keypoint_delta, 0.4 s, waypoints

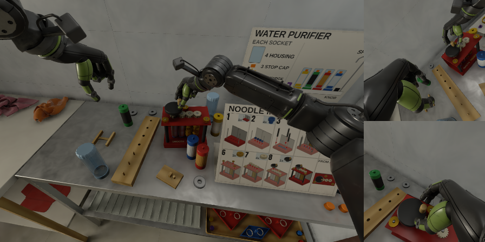R -8 367 485, -41 91 -4, -9 0 100, 40, tips 15 19 124, 24 74 125, 6 75 125, -10 40 66, -22 39 59. L -203 226 348, 1 100 0, -30 1 -95, 26, tips 15 -19 124, 15 -75 126, 6 -44 74, -10 -40 66, -21 -39 60. Base. Head 8 44. Camera 1405, 0 70 72, 100 0 0

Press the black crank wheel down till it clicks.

R482494502542511492506505492t500500500i500500499m500501500r500500500l501500499 L500500500499500496502500505t500500500i500500500m500500500r500500500l500500499 B500500500
